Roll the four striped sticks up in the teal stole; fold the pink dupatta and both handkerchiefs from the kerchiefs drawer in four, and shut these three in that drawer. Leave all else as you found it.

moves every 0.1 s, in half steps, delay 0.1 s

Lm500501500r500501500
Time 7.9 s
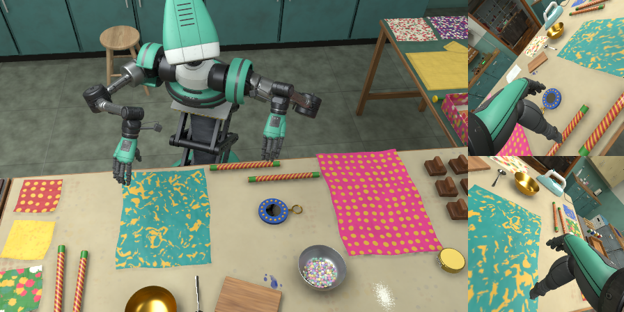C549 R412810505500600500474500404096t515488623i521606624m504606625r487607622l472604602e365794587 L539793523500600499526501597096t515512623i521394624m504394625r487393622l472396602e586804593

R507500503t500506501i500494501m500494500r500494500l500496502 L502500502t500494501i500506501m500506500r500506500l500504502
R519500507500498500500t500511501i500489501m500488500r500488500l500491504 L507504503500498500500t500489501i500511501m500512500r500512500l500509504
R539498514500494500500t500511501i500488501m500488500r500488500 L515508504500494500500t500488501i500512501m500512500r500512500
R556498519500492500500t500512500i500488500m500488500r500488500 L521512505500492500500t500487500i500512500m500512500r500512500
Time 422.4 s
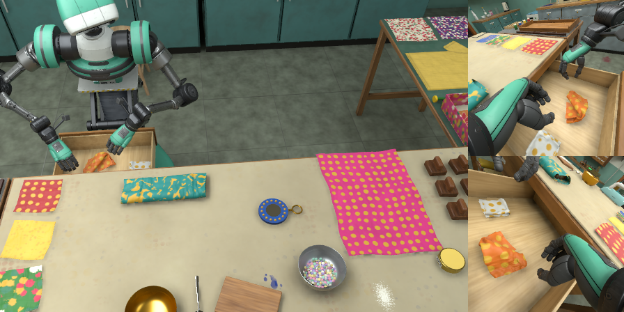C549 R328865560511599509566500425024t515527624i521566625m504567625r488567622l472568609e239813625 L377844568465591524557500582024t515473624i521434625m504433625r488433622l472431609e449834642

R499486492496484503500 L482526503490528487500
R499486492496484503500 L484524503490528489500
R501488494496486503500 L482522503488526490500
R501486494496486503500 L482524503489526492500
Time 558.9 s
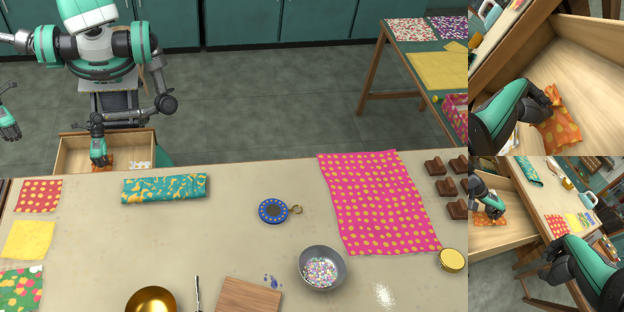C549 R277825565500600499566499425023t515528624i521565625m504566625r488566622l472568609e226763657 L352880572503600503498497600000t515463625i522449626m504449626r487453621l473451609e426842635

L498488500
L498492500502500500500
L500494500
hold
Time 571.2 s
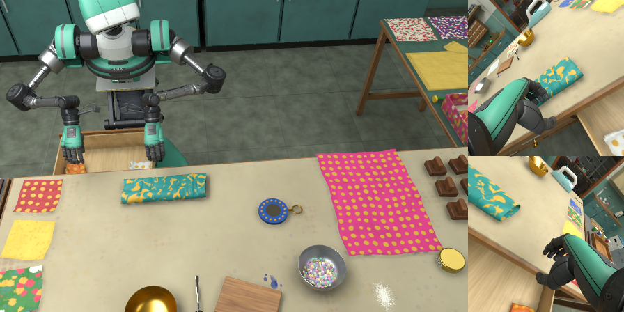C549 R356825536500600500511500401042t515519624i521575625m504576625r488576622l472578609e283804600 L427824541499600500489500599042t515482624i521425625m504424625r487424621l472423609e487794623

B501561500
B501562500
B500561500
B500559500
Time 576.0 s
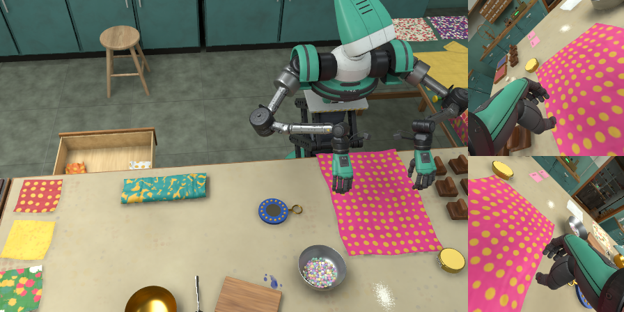C549 R613825504499600500512500401042t515519624i521575625m504576625r488576622l472578609e538804567 L684824510499600500488500599042t515482624i521425625m504424625r487424621l472423609e742794592

B504511500
hold
hold
hold
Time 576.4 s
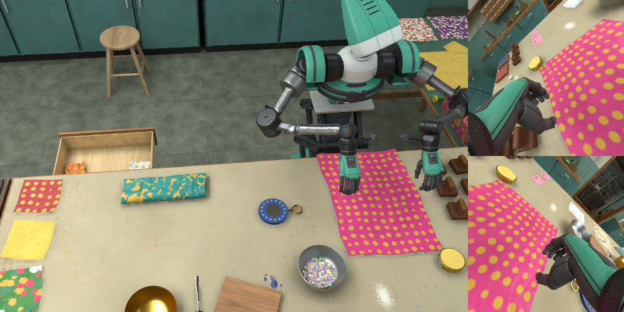C549 R618825503499600500512500401042t515519624i521575625m504576625r488576622l472578609e543804566 L689824508499600500488500599042t515482624i521425625m504424625r487424621l472423609e747794591

hold
hold
hold
hold
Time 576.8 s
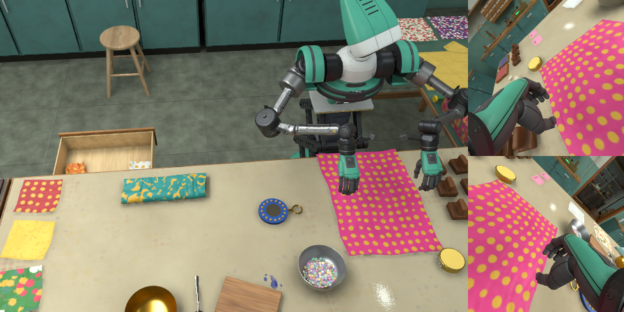C549 R617825503500600500512500401042t515519624i521575625m504576625r488576622l472578609e543804566 L688824509499600500488500599042t515482624i521425625m504424625r487424621l472423609e747794591

hold
R498502500 L498502500
R498508500500502500500 L498508500500502498500
R496514501 L498514500
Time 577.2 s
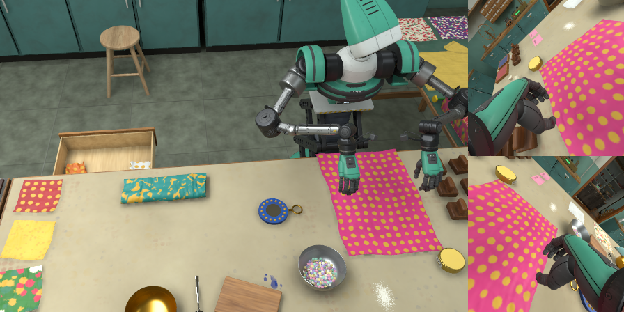C549 R618826503500600500512500401042t515519624i521575625m504576625r488576622l472578609e543804566 L688824509499600500488500599042t515482624i521425625m504424625r487424621l472423609e747794591

R496518501500502500500 L496518501500502498500
R494522499500504500500 L496522499502504498500
R492526499 L496526499501504496500
R492532501500504500500 L496530499
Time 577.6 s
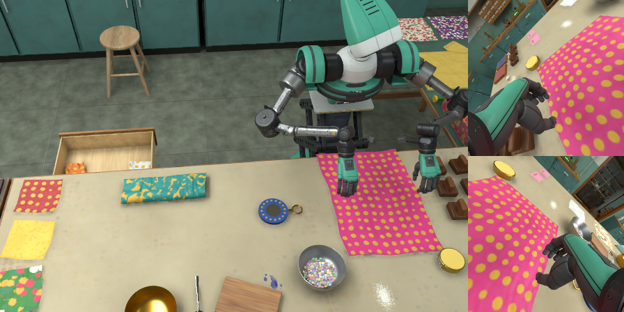C549 R617829503500600500510500401042t515519624i521575625m504576625r488576622l472578609e542806567 L688828508501600500490500600042t515482624i521425625m504424625r487424621l472423609e746796591

R494534501 L496532501500502498500
R496532501500502500500 L498532500500504498500
R498532500500502500500 L498532500
R500532500 L498532500
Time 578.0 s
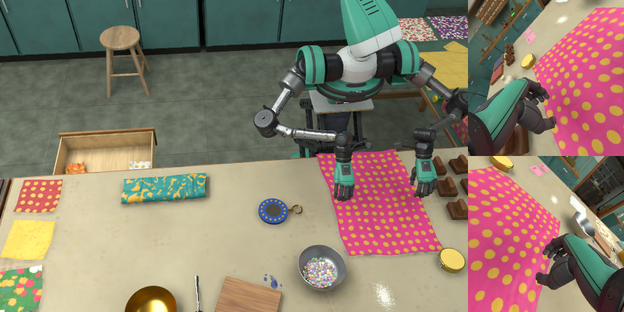C549 R615837503500600500508500400042t515519624i521575625m504576625r488576622l472578609e541808569 L687835508503600500492500600042t515482624i521425625m504424625r487424621l472423609e746798591

R500530500 L500530500
R498526500 L500524500
R498522500 L500520500
R500514500 L500514502
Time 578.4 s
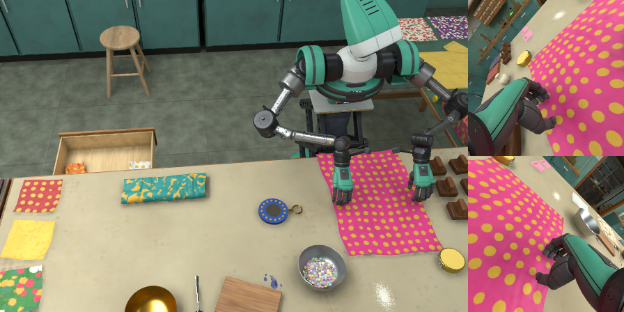C549 R615843503500600500508500400042t515519624i521575625m504576625r488576622l472578609e541810571 L687842508503600500493500600042t515482624i521425625m504424625r487424621l472423609e745801592

R502508500 L500510502
L500504500
R500504502
hold
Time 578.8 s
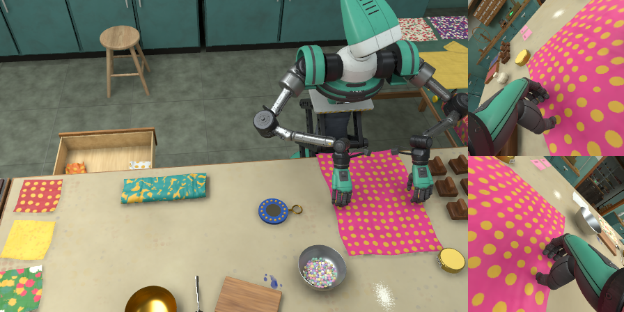C549 R615845503500600500507500400042t515519624i521575625m504575625r488576622l472578609e541811571 L687844508503600500493500600042t515482624i521425625m504424625r487424621l472423609e745802592

hold
Rt500506500i500496500m500495500r500495500l500494500 Lt500495500i500505500m500505500r500504500l500505500
L500504500
Ri500496500m500495500r500495500l500494500 Lm500505500r500504500l500505500
Rt500505500i500496500m500495500r500495500l500495500 Lt500497500i500505500m500505500r500504500l500505500
Rt500505500i500496500m500495500r500495500l500495500 Lt500497500i500505500m500505500r500504500l500505500
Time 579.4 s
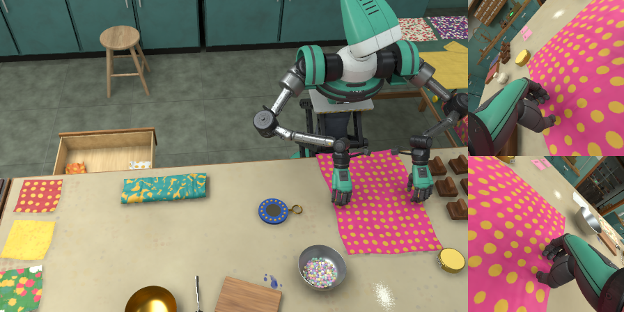C549 R615845503500600500507500400034t515522624i521572625m504570625r488571622l472572609e541811571 L687844508503600499493501600034t515477624i521428625m504429625r487428621l472427609e745802592

Ri500496500m500495500r500495500l500495500 Lt500497500i500505500m500505500r500504500l500505500
Rt500506500i500496500m500495500r500495500l501495500 Lt500497500i500505500m500505500r500504500l500505500
Rt501506500i500496500m500495500r500495500l501495500 Lt500497500i500505500m500505500r500504500l500505500
Rt501507499i500496500m500495500r500495500l500495500 Lt500496500i500506500m500505500r500504500l500506500
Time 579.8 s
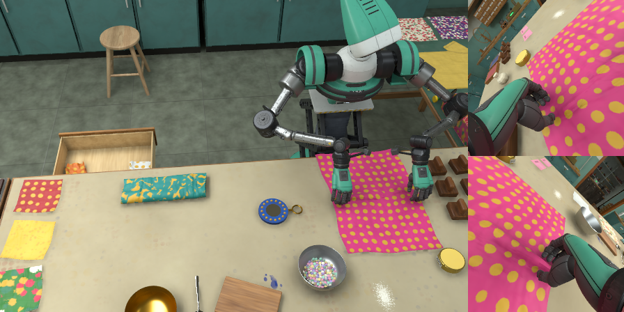C549 R615845504500600500507500400026t514524625i521567625m504564625r488565622l472565609e541811571 L687844508503600499493501600025t515474624i521433626m504436625r487433621l472434609e745802592

R500506498t501508499i500496500m500495500r500495500l500496500 Lt500496500i500506500m500505500r500504500l500506500
Ri500495500m500495500r500495500l500495500 Lt500496500i501506500m500505500r500504500l500506500
Rt500505500i500496500m500495500r500495500l500495500 Lt500496500i501506500m500505500r500504500l501506500
Rt500504500i500495500m500495500r500495500l500495500 Lt500496500i500506500m500505500r500504500l501506500
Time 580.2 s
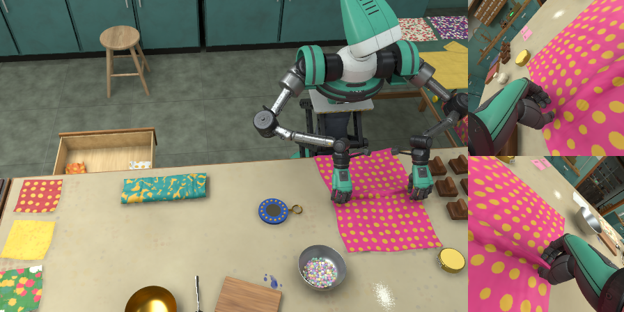C549 R615845503500600500507500400013t515532624i521562625m504558625r488558622l472559609e541811571 L687844508503600499493501600014t515470624i521439626m504442625r487438621l472442609e745802592

Rt500504500i500495500m500495500r500495500l500495500 Lt500496500i500506500m500505500r500504500l500506500
Rt500505500i500495500m500495500r500495500l500495500 Lt500496500i500507499m500505499r500504500l500506500
Rt500505500i500495500m500495500r500495500l500495500 Lt499496500i500507499m500505500r500504500
Rt500506500i500495500m500495500r500495500 Lt499496500i500506499m500505500r500504500
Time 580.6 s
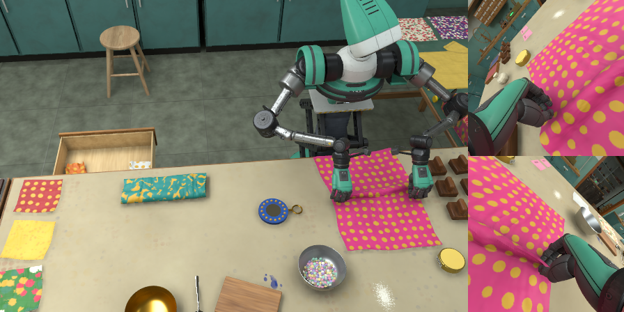C549 R615845503500600500507500400004t515535625i521555625m504552625r487552622l472553609e541811571 L687844508503600499493501600002t516465624i521447626m504448625r487443621l472449610e745802592

Rt500507500i500495500 Lt500496500i500504499r500505500
Rt500508500i500494499 Lt500495500r500505500
Rt500507499i500497499 Lt500495500r500505500
Rt500511496i499494498m500496498 Lt500494500r500504500
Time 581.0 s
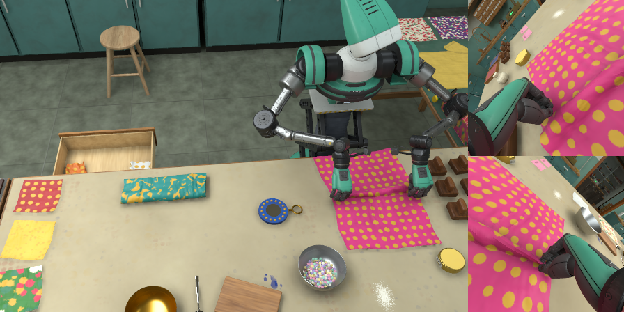C549 R615845503500600500508500400000t515537626i521552626m504549626r487547622l472549609e541811571 L687844508503600500493500600000t515462625i522451625m504453626r487449621l472451610e745802592

Rt501516494i499492497m501495497 Lt500492499
Li499501500
Lt501492497i499504499m500502499
Lt501488495i499507497m500504498
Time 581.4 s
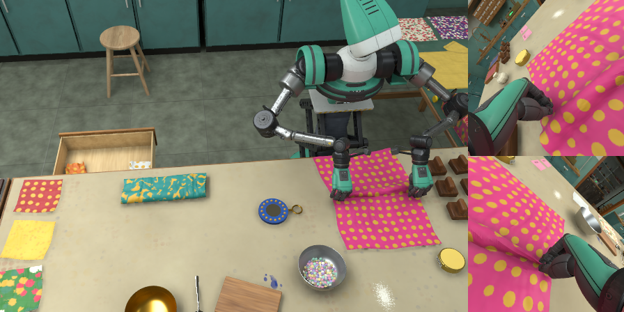C549 R615845503500600500507500400000t515537626i521550626m504547626r487547622l472549609e541811571 L687844508503600500493500600000t515460626i522449626m504452626r487453621l472451609e745802592

Lt501487495i499508497
L502500498
L502494500
L500488500498500500500
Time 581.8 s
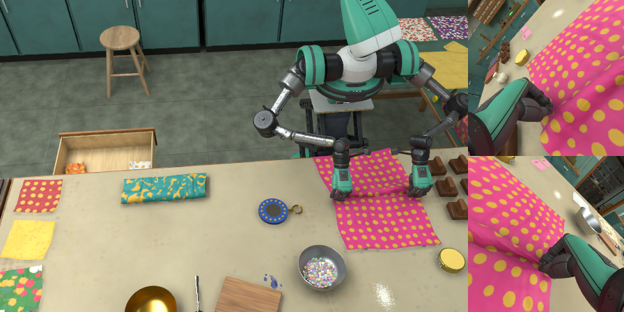C549 R615845503500600500507500400000t515537626i521550626m504547626r487547622l472549609e541811571 L687844508503600500493500600000t514458625i521450626m503453626r487453621l472451609e745802592

L498484502
L500488502
hold
L500500498
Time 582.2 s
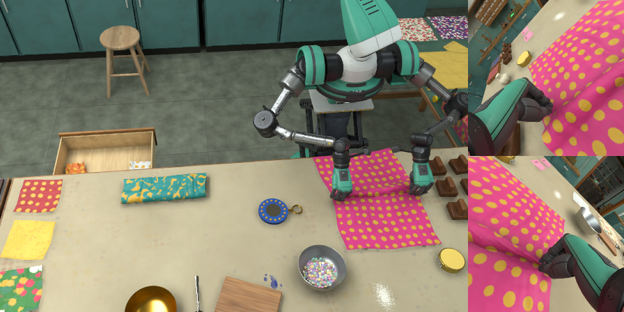C549 R615845503500600500508500400000t515537626i521550625m504547626r487547622l472549609e541811571 L687841509503600499493501600000t514458625i521450626m503453626r487453621l472451609e746801593

Lt501499500i500500499m501497500r500496500l500496500
Li500500499
Lt501498500i500501500
Lt501495498i500503499m500500499
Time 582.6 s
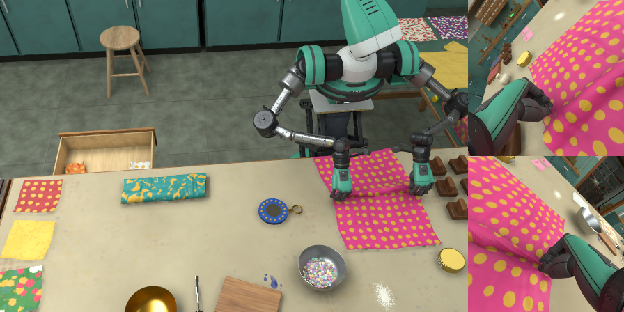C549 R615845503500600500507500400000t515537626i521550625m504547626r487547622l472549609e541811571 L687841509503600499493501600000t514459625i521449625m504450626r487450621l473448609e746801593

L497500496
Lt501497499i499502499
hold
hold
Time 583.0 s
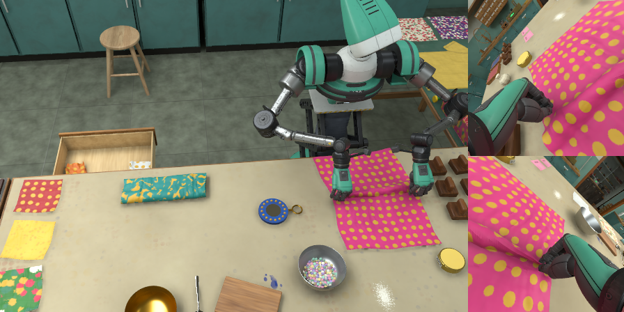C549 R615845503500600500507500400000t515537626i521550625m504547626r487547622l472549609e541811571 L687841508503600499493501600000t514460625i521451625m504450625r487449621l472447610e746801592

Lt501495499
Li501500500
Lt501496498i501498500l500499500
Lt501504500i501492502m500492502r500492501l499492501
L500498500t500520500i501478502m500478502r500482502l497481502
L500494500498500502500t501527500i501468501m500469501r500472500l500474500
L500492500t500524499i500475498m500478499r501480499l501480499
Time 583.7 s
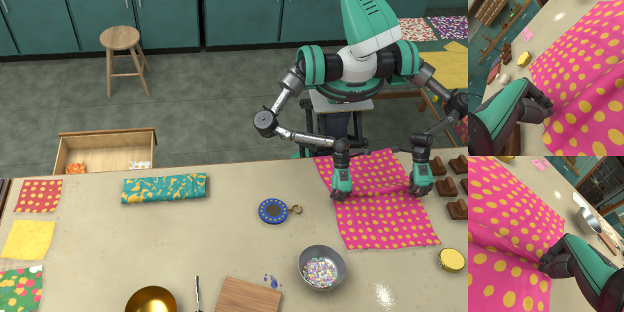C549 R615845503500600500507500400000t515537626i521550625m504547626r487547622l472549609e541811571 L687841509503600499493501600009t514465625i522443627m504441627r487440623l471438611e746801592

L500492502i499486498m500488498e507490503
L501490504498500500500i499496499r500494499l501494499
L501490504t501501500
L501494506498500502500
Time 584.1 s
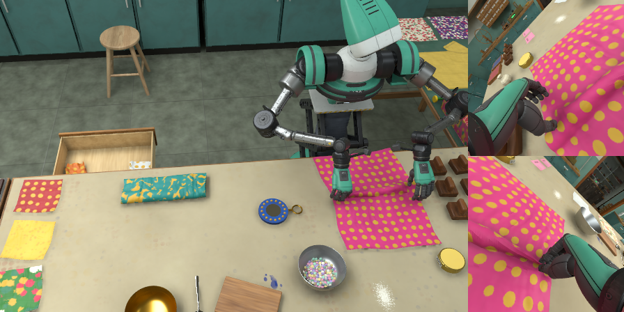C549 R615845503500600500508500400000t515537626i521550625m504547625r487547622l472549609e541811571 L687839509502600498493502600056t514489624i521418626m504418625r488420622l472418610e747799593

L499498508
L499500508
L499502508
L499504508
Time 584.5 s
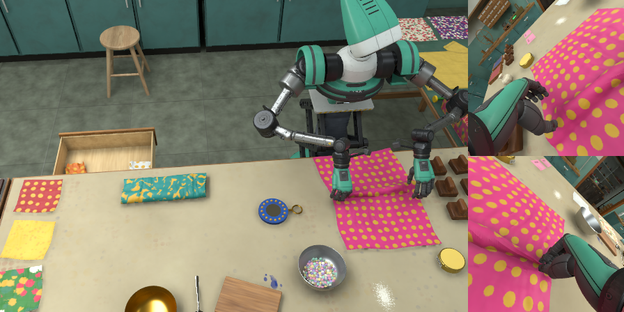C549 R615845503500600500507500400000t515537626i521550626m504547626r487547622l472549609e541811571 L687838511501600497493503600056t515488624i521418626m504417625r487417621l472416609e748799594

L501504506
L500502502
L500502500
hold
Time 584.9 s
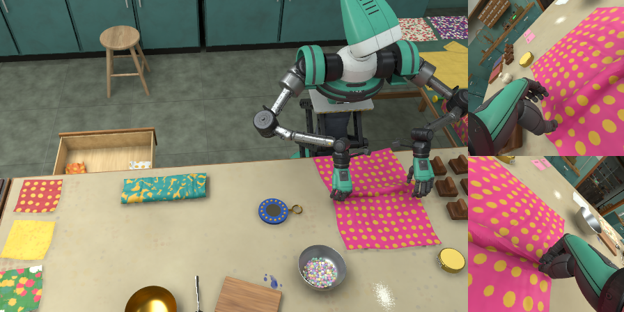C549 R615845503500600500507500400000t515537626i521550626m504547626r487547622l472549609e541811571 L687839512501600497493503600056t515488624i521418626m504417625r487417621l472416609e748799595

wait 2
L500504500
L500508500
L500514498
L500518498
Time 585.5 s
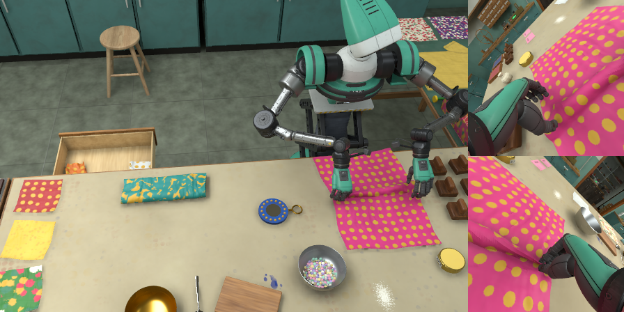C549 R615845503500600500507500400000t515537626i521550626m504547626r487547622l472549609e541811571 L687840512501600497493503600056t515488624i521418626m504417625r487417621l472416609e749800595

L498520500
L500518500
L500514498
L500510498
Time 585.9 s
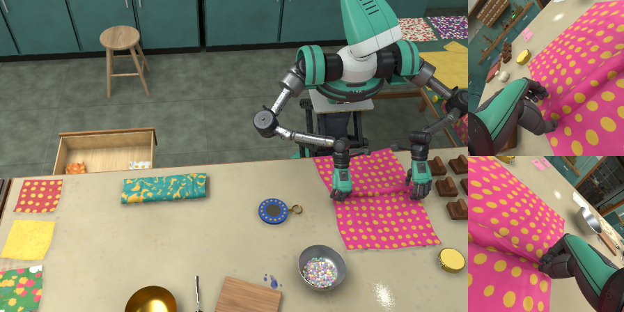C549 R615845503500600500507500400000t515537626i521550626m504547626r487547622l472549609e541811571 L687844513501600497493503600056t515488624i521418626m504417625r487417621l472416609e748801596

hold
hold
hold
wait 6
L502508498502500500500
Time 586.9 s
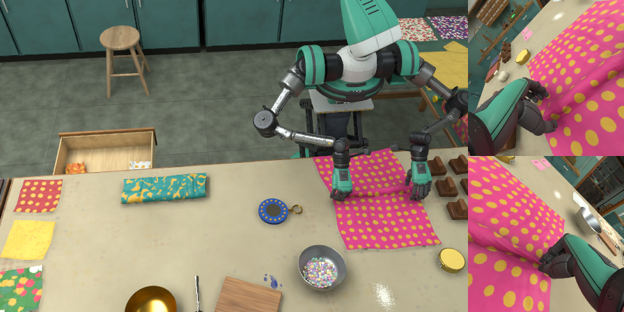C549 R615845503500600500507500400000t515537626i521550626m504548626r487547622l472549609e541811571 L687844512501600497493503600056t515489624i521418626m504417625r487417621l472416609e748801596

L502508498504500499500
hold
L500508500
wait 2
Lt500494500i500505499m500505500r500505500l500504500
Li500505500
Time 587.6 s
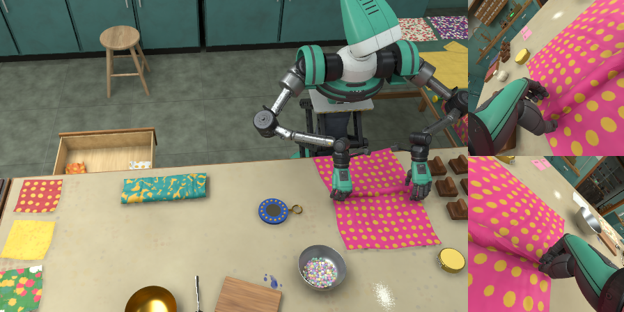C549 R615845503500600500507500400000t515537626i521550626m504548626r487547622l472549609e541811571 L687844512501600499493502600056t515489624i521418626m504417625r487417621l472416609e748801595

Li500505500m500505500r500505500l500504500
Li500505500m500505500r500505500l500504500
Lt500495500i500505500m500505500r500505500l500504500
Li500505500m500505500r500505500l500504500
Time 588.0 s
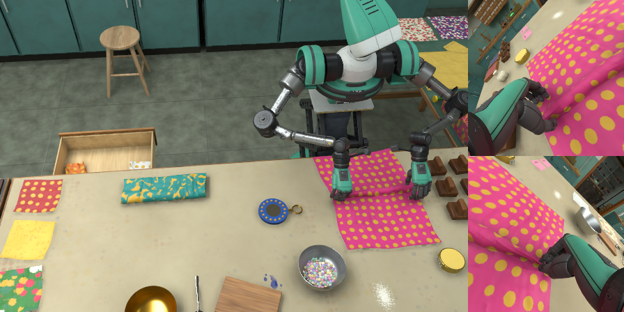C549 R615845503500600500507500400000t515537626i521550626m504548626r487547622l472549609e541811571 L687844512501600499493501600048t515486624i521423625m504424625r487423621l472421610e748801595

Li500505500m500505500r500505500l500504500
Lt500495500i500505500m500505500r500504500l500504500
Lt500494500i500505500m500505500r500504500l500504500
Li500505500m500505500r500504500l500505500
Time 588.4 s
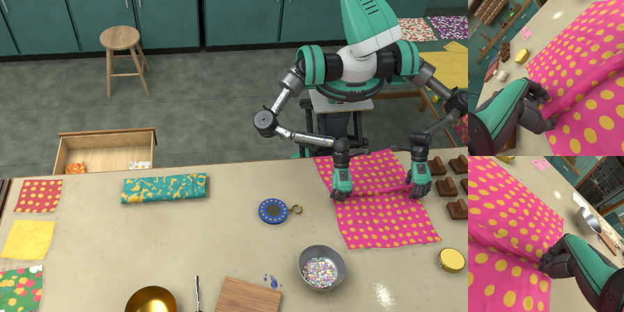C549 R615845503500600500507500400000t515537626i521550626m504548626r487547622l472549609e541811571 L687844512501600499493501600041t514485625i521428625m504430625r488430621l472427609e748801595

Lt501493500i500505500m500505500r500504500l500505500
Lt501493500i500505500m500505500r500504500l500505500
Lt501492500i500506500m500505500r500504500l500506500
Lt500492499i500506500m500505500r500504500l500506500
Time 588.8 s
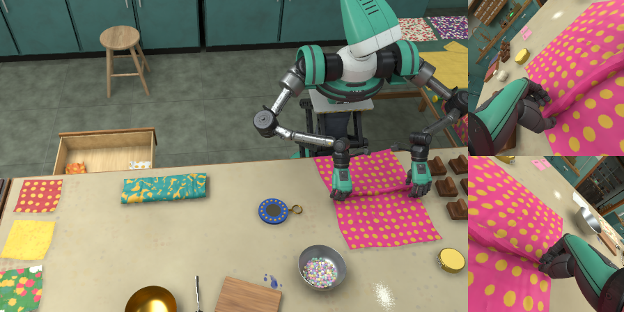C549 R615845503500600500507500400000t515537626i521550626m504548626r487547622l472549609e541811571 L687844512501600499493501600032t515482625i521433626m504437625r488435621l472433610e748801595

Lt500491499i500506500m500505500r500504500l501506500
Lt500492499i500506499m500505500r500504500l501506500
Lt500494500i500506500m500505500r500504500l500506500
Lt500495500i500505500m500505500r500504500l500506500
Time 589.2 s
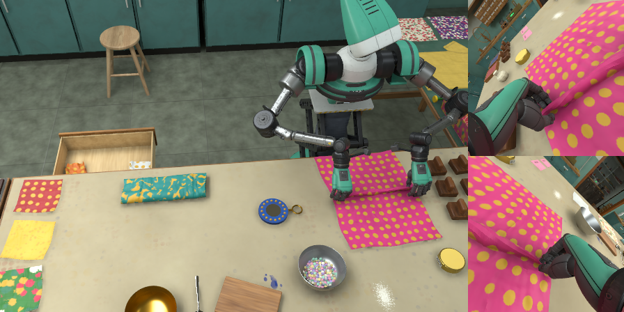C549 R615845503500600500507500400000t515537626i521550626m504548626r487547622l472549609e541811571 L687844512501600498493502600017t515474624i521440626m504443625r488440621l473440610e748801595

Lt500495500i500505500m500505500r500505500l500506500
Lt500494500i500506500m500505500r500505500l500506500
Lt500493500i500506500m500505500r500505500l500505499
Lt500493500i500507499m500504500r500505500
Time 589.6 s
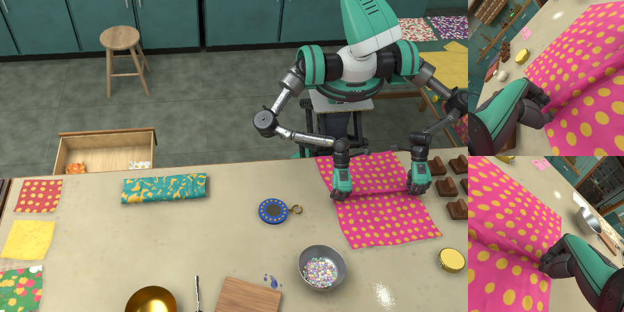C549 R615845503500600500507500400000t515537626i521550626m504548626r487547622l472549609e541811571 L687844512501600499493501600007t515470625i521446626m504449625r487446621l472448610e748801595

Lt500492499r500505500
Lt501491499r500505500
Lt501491499r500503500
Lt501491499
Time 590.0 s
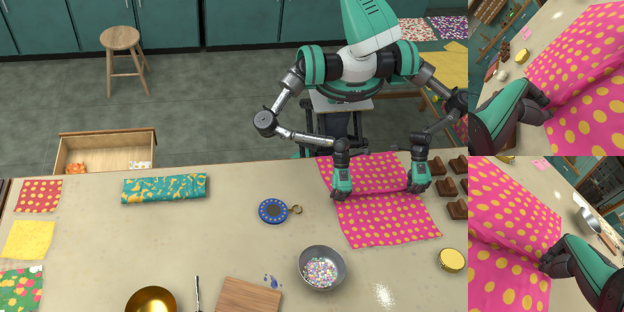C549 R615845503500600500507500400000t515537626i521550626m504548626r487547622l472549609e541811571 L687844513501600499493501600000t514466625i521452625m504453626r487452622l472451609e748801595

Lt500491499
Lt501493498i499500500m500502499
Lt501489497i499503499m500503499
Lt502485495i499506498m501504498
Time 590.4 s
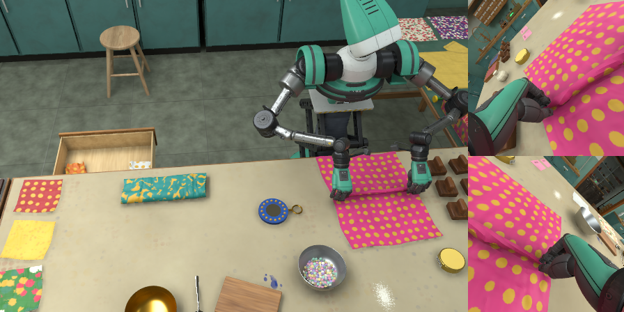C549 R615845503500600500507500400000t515537626i521550626m504548626r487547622l472549609e541811571 L687844512501600499493501600000t514463626i521450625m504452626r487453622l472451609e748801595

Lm501504498
Li499506498
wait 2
R500502500 L502506498
R500496500 L504502497502498500500
R500488500502498500500 L504494497
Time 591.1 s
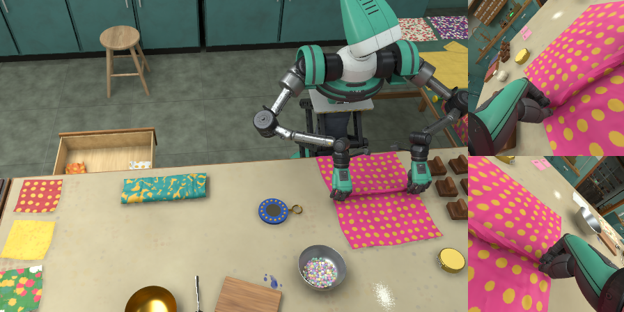C549 R615845504500600500507500400000t515537626i521550626m504548626r487547622l472549609e541811571 L687844513501600499493501600000t514463626i521451625m504452626r487453622l472451609e748801595

R498478500 L502484498502498502500
R498472502502498500500 L500476498502498502500
R499472504504496501500 L500476498502498500500
R499474504 L500478498502498500500
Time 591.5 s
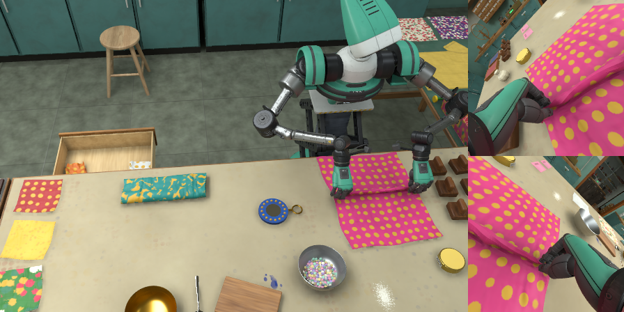C549 R615841504500600501509501400000t515537626i521550626m504548626r487547622l472549609e540810571 L687841512500600501491499600000t514463626i521451625m504452626r487453622l472451609e747800594

R500476502502498500500 L502480498504498501500
R500482502502498500500 L502484500
R500488502e497488494 L502490500502498500500
R500492500e497490496
